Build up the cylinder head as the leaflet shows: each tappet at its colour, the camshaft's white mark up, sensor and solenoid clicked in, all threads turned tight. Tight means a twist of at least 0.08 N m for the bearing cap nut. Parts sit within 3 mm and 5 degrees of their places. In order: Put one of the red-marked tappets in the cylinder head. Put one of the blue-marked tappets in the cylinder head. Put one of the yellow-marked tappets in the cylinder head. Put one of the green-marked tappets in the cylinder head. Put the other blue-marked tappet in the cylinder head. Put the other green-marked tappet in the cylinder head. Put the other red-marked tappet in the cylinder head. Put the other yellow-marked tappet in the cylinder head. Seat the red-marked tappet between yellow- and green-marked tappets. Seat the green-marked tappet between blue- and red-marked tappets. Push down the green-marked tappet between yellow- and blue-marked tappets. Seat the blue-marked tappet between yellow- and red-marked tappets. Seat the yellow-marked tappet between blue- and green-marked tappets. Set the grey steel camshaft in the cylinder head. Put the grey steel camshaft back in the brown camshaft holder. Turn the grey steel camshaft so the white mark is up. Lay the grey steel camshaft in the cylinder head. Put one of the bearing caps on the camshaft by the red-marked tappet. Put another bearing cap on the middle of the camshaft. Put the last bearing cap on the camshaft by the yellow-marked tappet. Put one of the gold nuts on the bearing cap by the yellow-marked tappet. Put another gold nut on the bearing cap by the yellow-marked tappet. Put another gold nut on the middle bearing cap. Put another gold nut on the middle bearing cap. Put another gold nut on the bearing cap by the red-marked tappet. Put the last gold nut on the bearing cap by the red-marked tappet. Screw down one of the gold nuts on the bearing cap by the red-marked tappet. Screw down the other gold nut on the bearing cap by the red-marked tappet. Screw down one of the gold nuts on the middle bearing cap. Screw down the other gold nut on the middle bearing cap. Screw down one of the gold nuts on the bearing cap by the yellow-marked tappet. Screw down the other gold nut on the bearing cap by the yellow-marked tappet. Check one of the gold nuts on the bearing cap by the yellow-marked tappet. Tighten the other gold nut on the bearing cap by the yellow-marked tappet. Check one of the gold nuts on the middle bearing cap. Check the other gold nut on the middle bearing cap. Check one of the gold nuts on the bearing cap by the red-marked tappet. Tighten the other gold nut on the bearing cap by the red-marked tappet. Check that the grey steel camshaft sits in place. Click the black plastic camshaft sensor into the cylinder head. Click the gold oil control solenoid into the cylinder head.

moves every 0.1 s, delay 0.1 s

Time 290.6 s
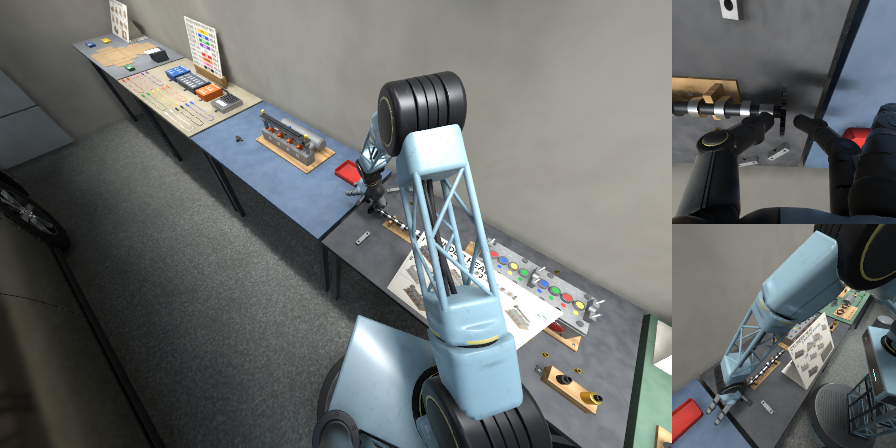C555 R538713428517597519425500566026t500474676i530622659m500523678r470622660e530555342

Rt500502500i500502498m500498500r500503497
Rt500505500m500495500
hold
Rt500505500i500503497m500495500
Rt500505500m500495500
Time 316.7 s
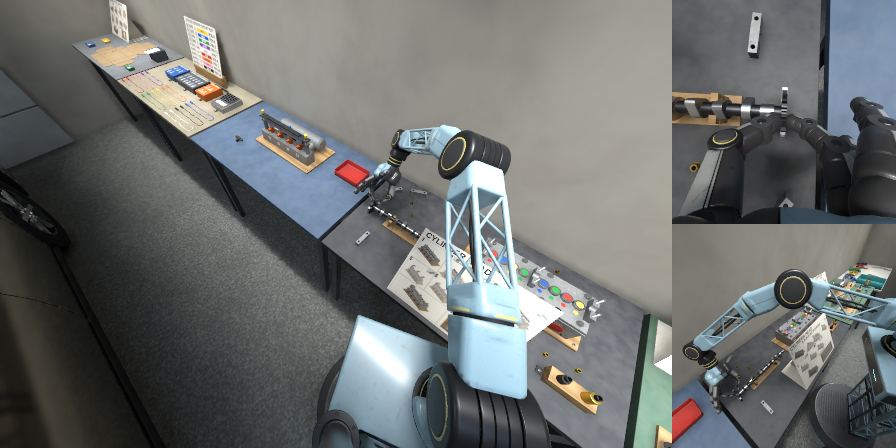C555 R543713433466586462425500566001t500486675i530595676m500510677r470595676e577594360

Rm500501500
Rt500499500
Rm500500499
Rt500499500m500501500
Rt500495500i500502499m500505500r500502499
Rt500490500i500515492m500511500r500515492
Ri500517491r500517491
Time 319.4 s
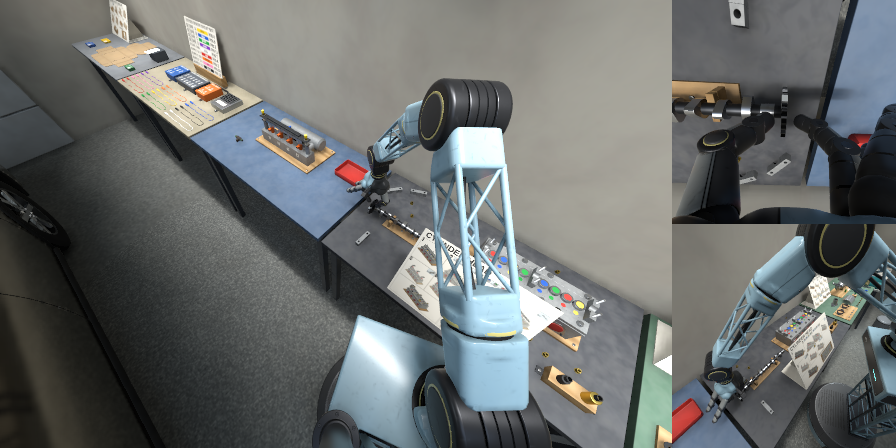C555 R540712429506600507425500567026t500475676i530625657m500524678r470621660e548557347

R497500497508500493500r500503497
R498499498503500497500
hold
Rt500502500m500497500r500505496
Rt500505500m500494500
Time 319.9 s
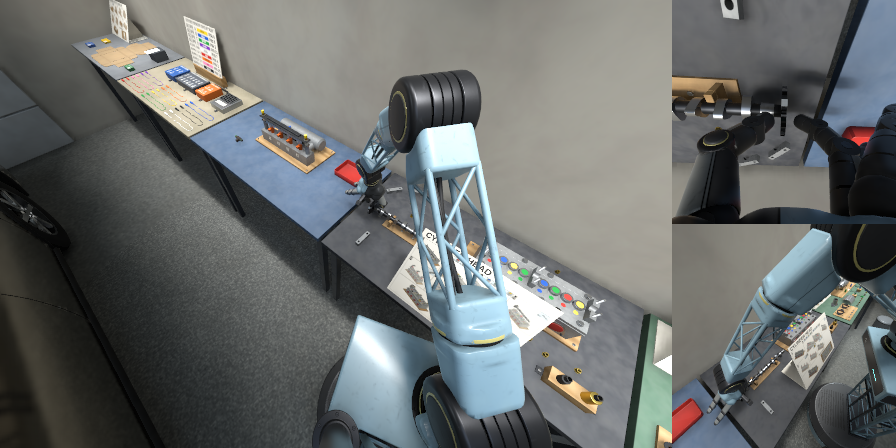C555 R538712428517597520425500566026t500475676i530625657m500524678r470620661e535554343

hold
Rt500505500m500494500
Rt500505500m500494500
R500500500t500505500m500494500
Rt500505500m500494500
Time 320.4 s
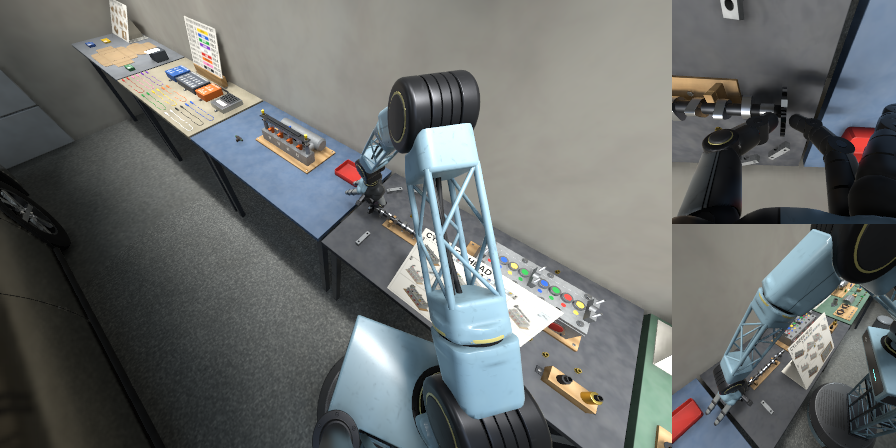C555 R538712428517597519425500566012t500481676i530625657m500516679r470625657e535554343

Rt500505500m500494500
Rt500501500m500497499
Rt500505498i500499501m500492496r500498501
Rt500509495i500495504m500484492r500495505
Rt500513494i500491507m500480490r500493506
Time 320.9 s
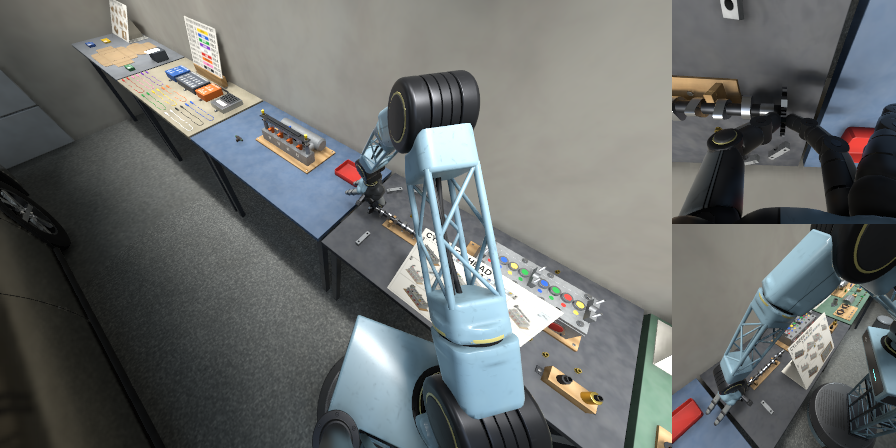C555 R538712428517597519425500566003t500485676i530624658m500511678r470623658e535554343

Ri500492506r500492506
Ri500492506m500480491r500492506
Ri500492505r500492506
Ri500492505r500492505
Rt500513495i500492505r500492505
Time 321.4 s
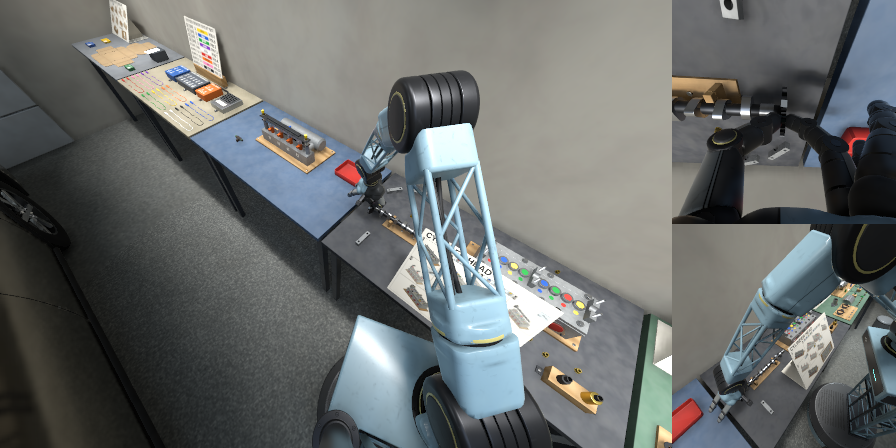C555 R538712428517597519425500566001t500485675i530610668m500510678r470612667e535554343

R501499500499500501500i500492505r500492505
R503499502495500504500i500492505r500492505e522503506
R505499504490500509500i500492504r500493504e539509511
R506499506487500512500
R507499507486500512500i500496502
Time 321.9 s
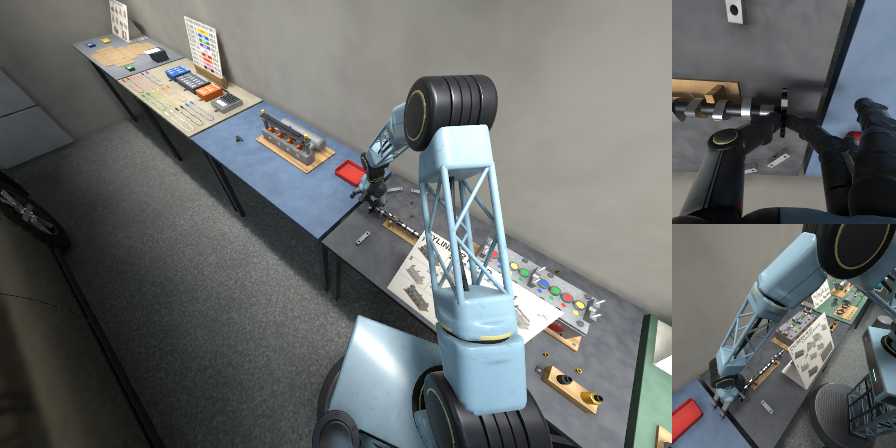C555 R539712429509599510425500566001t500486675i530598675m500510678r470600675e543555345

R506500507486500512500
R506500506487500513500i500498501r500498501
R506501506487501513500
R506502506487501512500
R505502506486500512500
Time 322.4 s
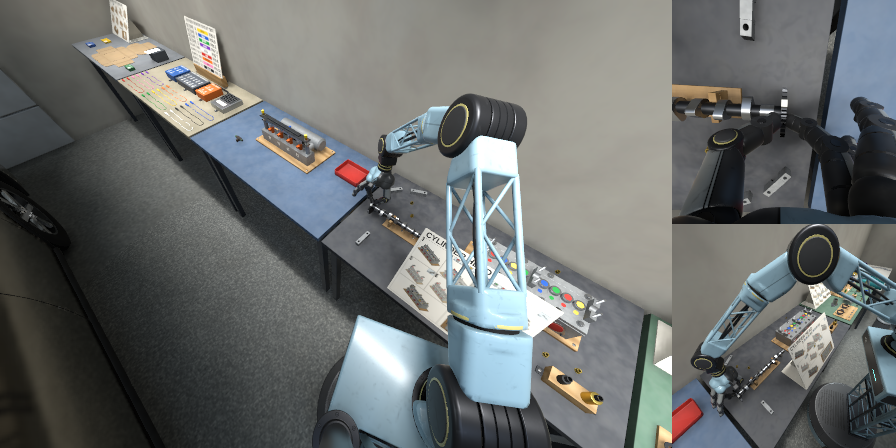C555 R541712431487598485425500566001t500486676i530595676m500510678r470597676e565568353

R505503506486500513500
R506503506487500513500
R505503505488500511500
R503502503492500507500
Rt500509496m500485493
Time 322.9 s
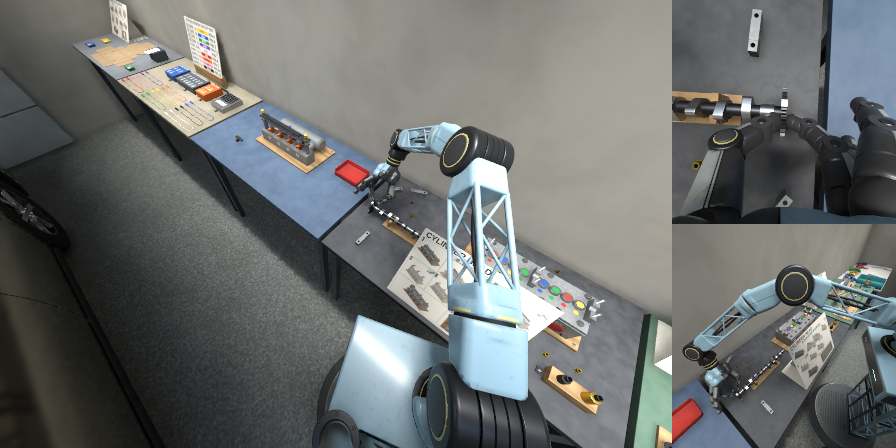C555 R543713433468587463425500566001t500486676i530595676m500510678r470597676e576591360

Rt500503499m500495498
Rt500499500m500501500
hold
Rt500499500
Rm500501500
Rt500497500m500503500
Rt500493499i500510495m500508499r500509495
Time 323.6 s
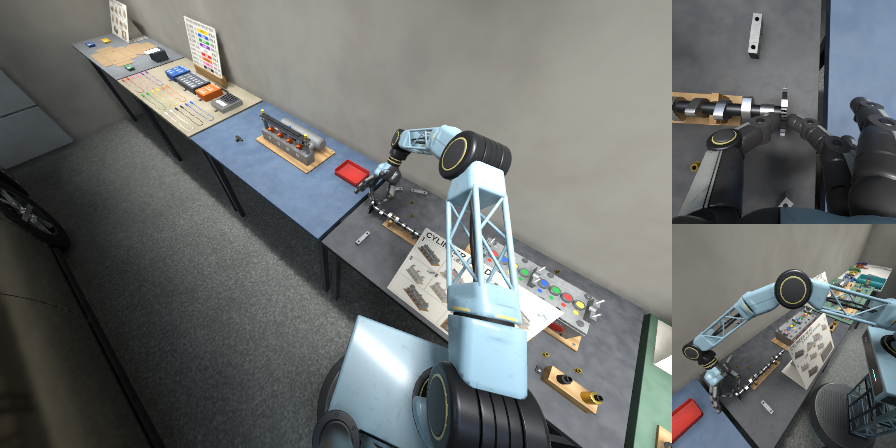C555 R543713434467586462425500566006t500484676i530595676m500512679r470597676e577594360

Rt500490499i500517491m500510499r500516490
Rt500492500i500520488r500516490
Rt500496500i500515489r500516489
Ri500512491r500513490
Ri500509493
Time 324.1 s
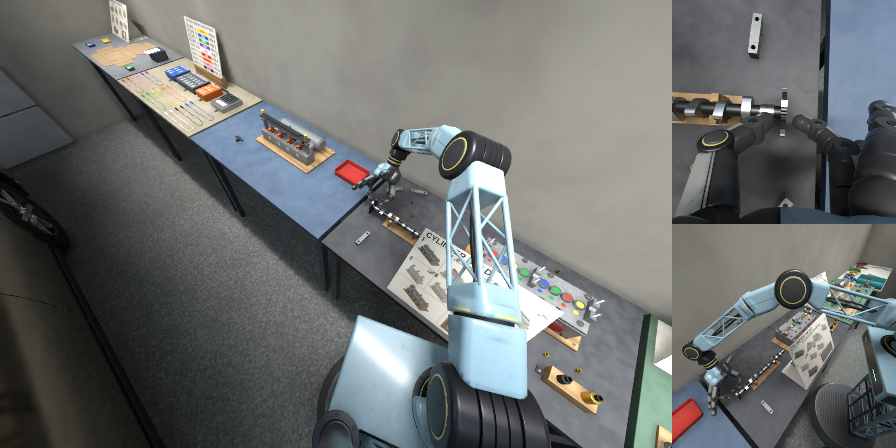C555 R543713434467586462425500566025t500474676i530615665m500523678r470615665e577594360

Rr500505496
Ri500502498
Rr500501499
Ri500501499
Ri500503497
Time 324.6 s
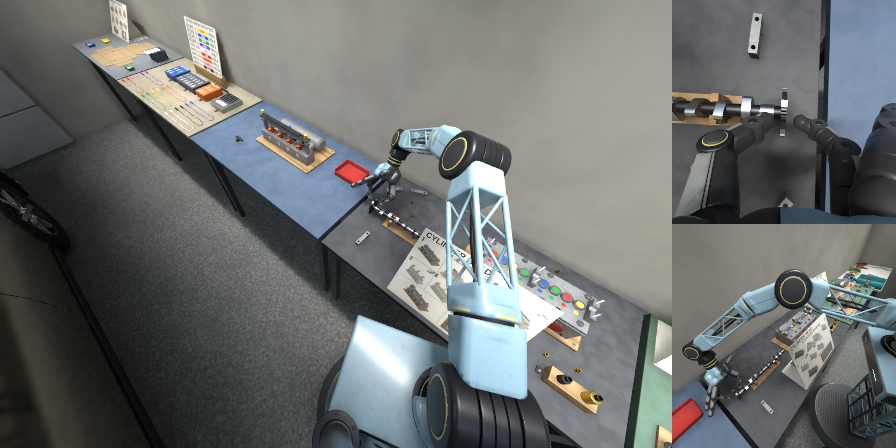C555 R543713434467586462425500566025t500474675i530623659m500523678r470624657e577594360

R502496502
R504491504
R506486505
R505484505
R502484502505500495500
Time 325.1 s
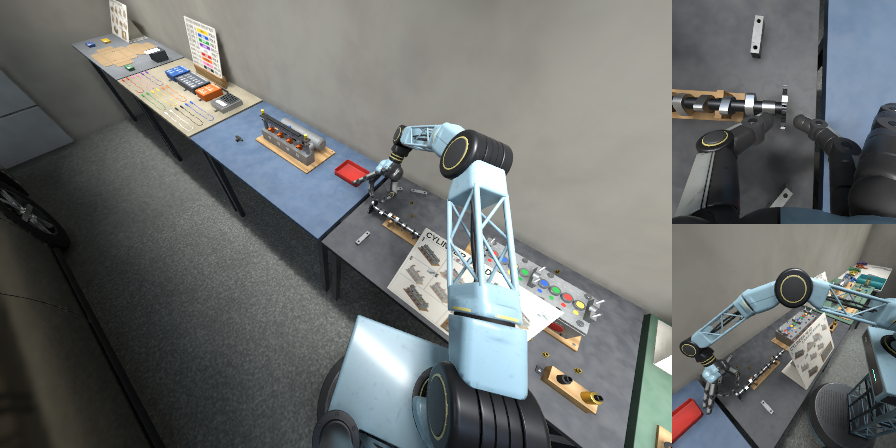C555 R545708435467587462425500566025t500474675i530622659m500523678r470624657e577593360

R498486498510500490500
R493487493513500489500
R492493491514500488500
R492496490514500488500
R492496490513500488500
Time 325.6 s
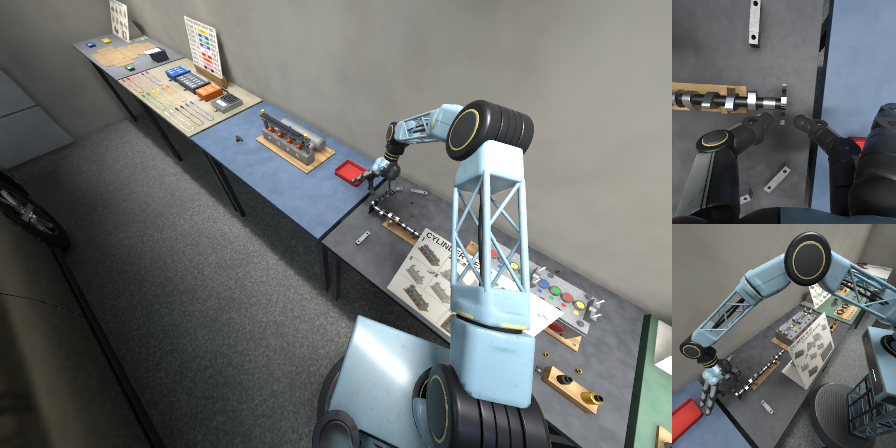C555 R543703433483597481425500566025t500474675i530622659m500523678r470624657e572572354

R491496490513500488500
R492498491513500489500
R495498494508500493500
hold
hold
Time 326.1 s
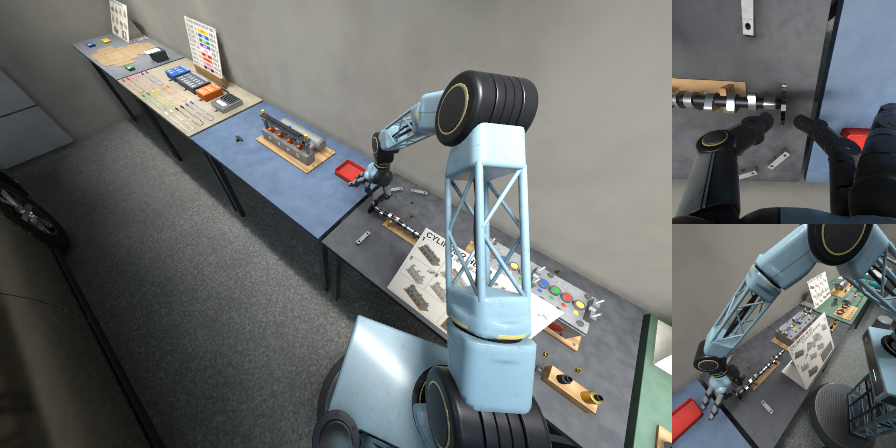C555 R540702430499600500425500567025t500474675i530622659m500523678r470624657e558555346

R500501500
hold
hold
hold
R500500500
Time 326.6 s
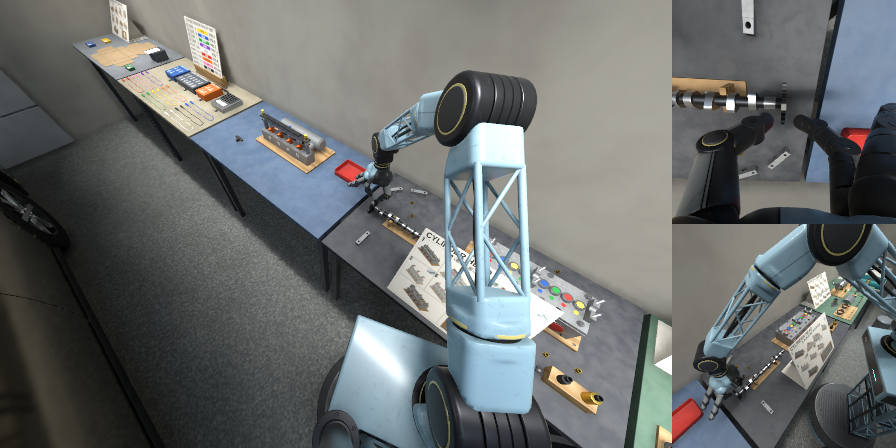C555 R540702430500600500425500566025t500474675i530622659m500523678r470624657e557555346

hold
hold
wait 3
R496501496505500495500
R494502493510500491500
R493507494
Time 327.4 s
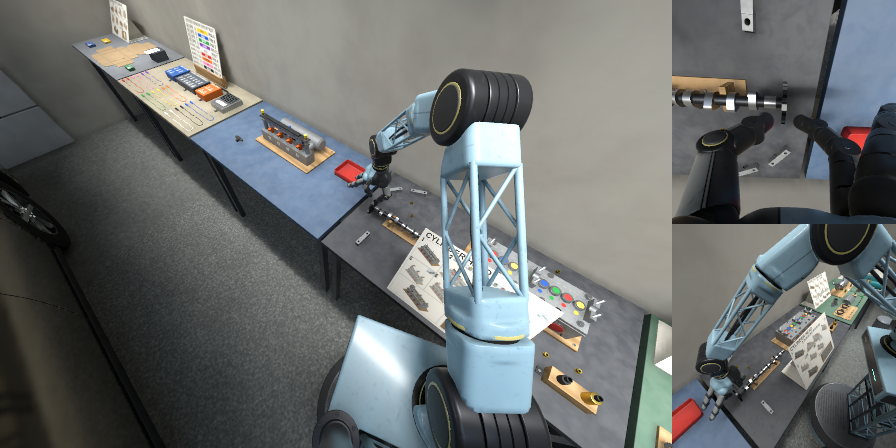C555 R539703429504600504425500566026t500474675i530622659m500523678r470624657e554554345

R499513499503500498500
R504518502
R501516502
R499512500
R501509501
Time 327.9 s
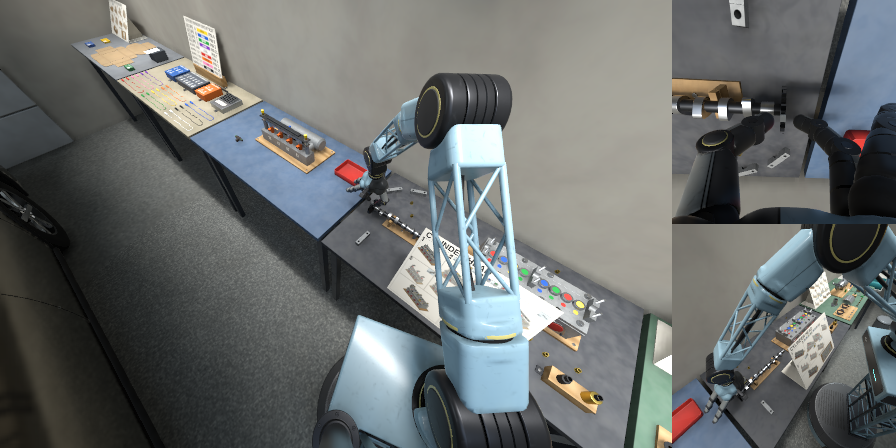C555 R539710429508599509425500566026t500474675i530622659m500523678r470624657e548555346

hold
hold
R500500499t500501500i500502498m500499500
Rt500504500m500496500
hold
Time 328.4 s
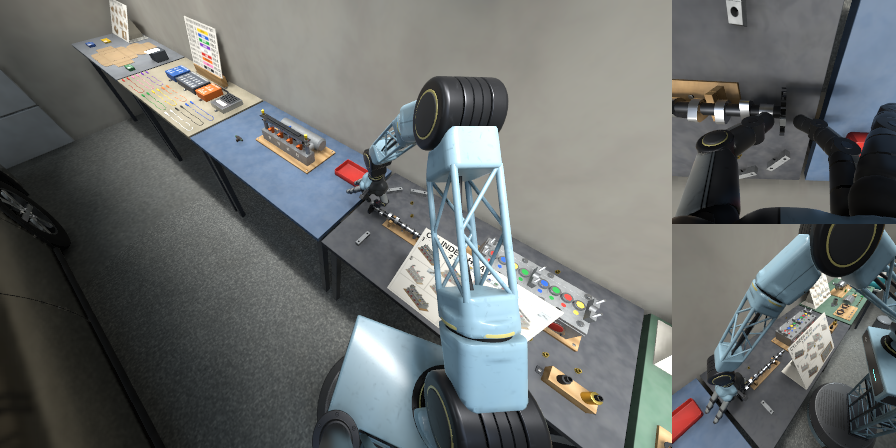C555 R539712429508599509425500566025t500475675i530622660m500523678r470624657e548557346

Rt500504500i500503497m500496500
Rt500504500m500496500
Rt500504500m500496500
Rt500504500m500496500
Rt500504500m500496500
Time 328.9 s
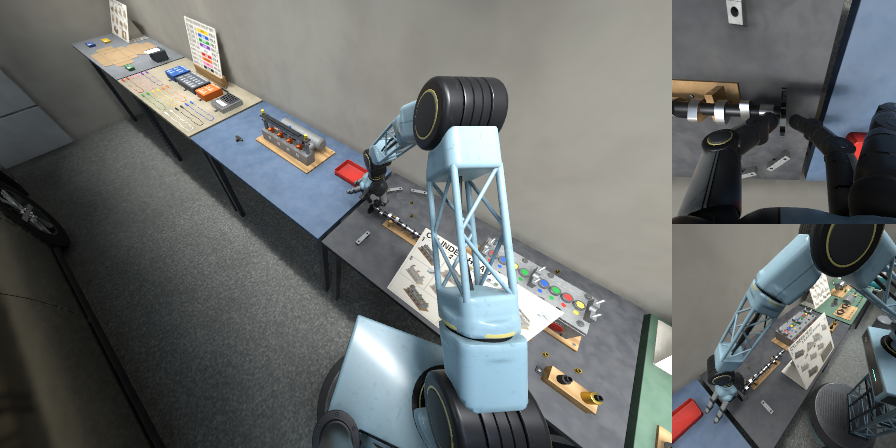C555 R539712429508599509425500566012t500481675i530621660m500516678r470624657e548556346

Rt500504500m500496500
Rt500504500m500496500
Rt500499500m500496500
Rm500496500
Rt500503499m500497498
Rt500509497i500501499m500490495r500495505
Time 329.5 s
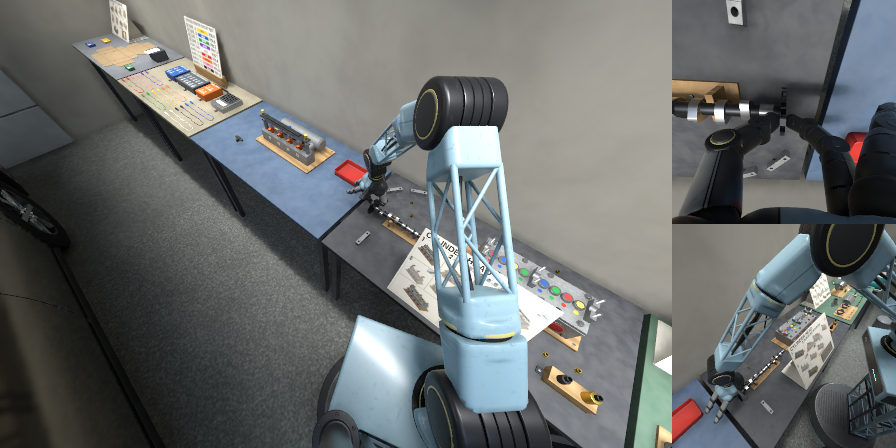C555 R539712429508599509425500566005t500483676i530621660m500511678r470624657e548556346

Rt500514495i500496503m500484492r500493506
Rt500513495i500493505m500482492r500493506
Ri500493505r500492506
Rt500512495i500496503r500492506
Rr500492506
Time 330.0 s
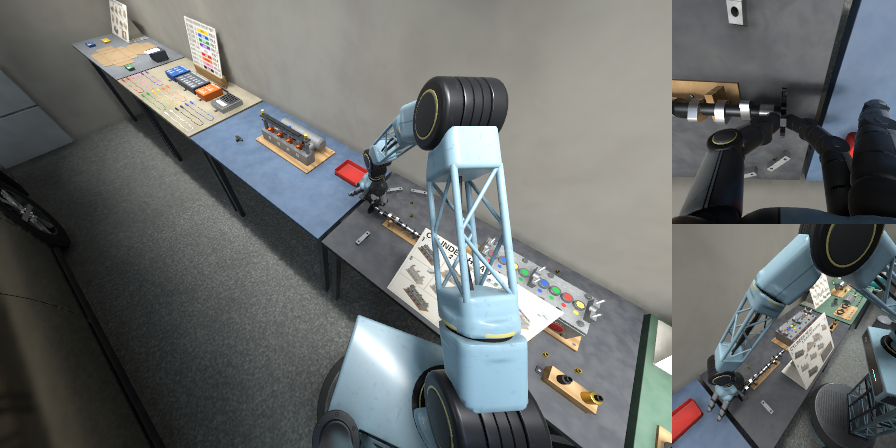C555 R539712429508599509425500566001t500485675i530608670m500510677r470615665e548557346

Ri500501499r500492505
Rr500493505
R501500501499500500500
R502500502495500504500r500496502
R504500504491500508500i500504498r500502499
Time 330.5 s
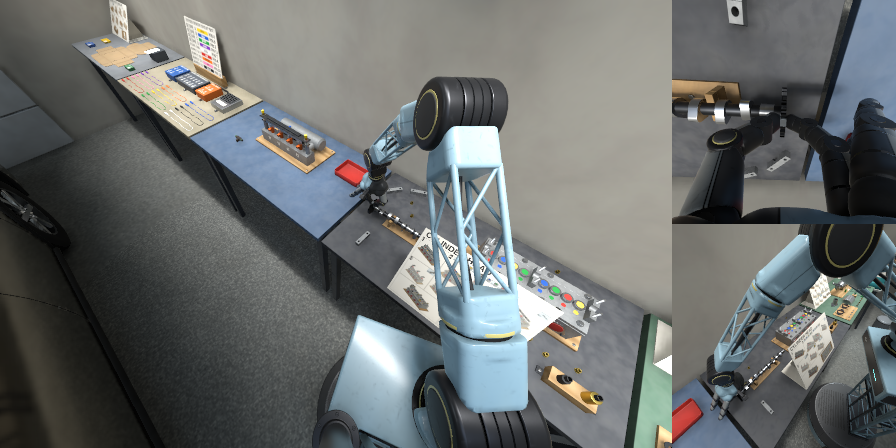C555 R539712429507599508425500566001t500485675i530604673m500510677r470606672e548557347

R505500506488500511500r500502498
R505500506488500511500r500499500
R504500504493500507500
Rt500509496i500499500m500487494
Rt500503499m500495498r500501500
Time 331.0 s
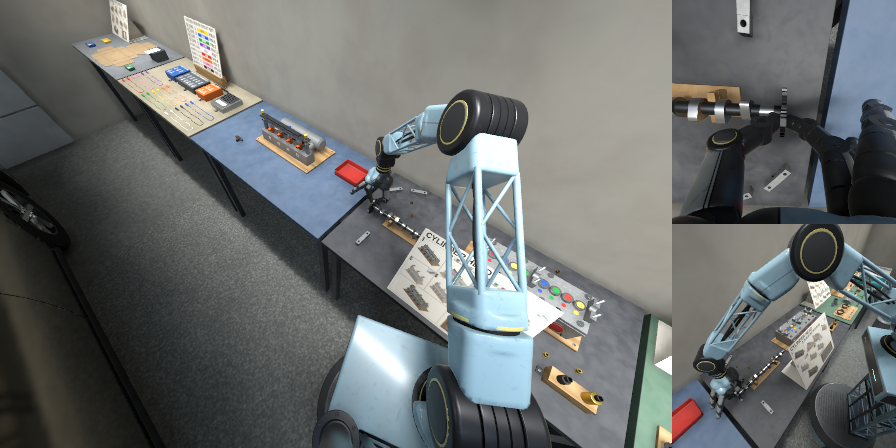C555 R541712431492599491425500566001t500485675i530608670m500510677r470603672e564566351

Rt500499500m500501500r500502499
Ri500501500
Rt500499500i500500501
Rt500499500i500500501m500500499
Rt500497500m500502500
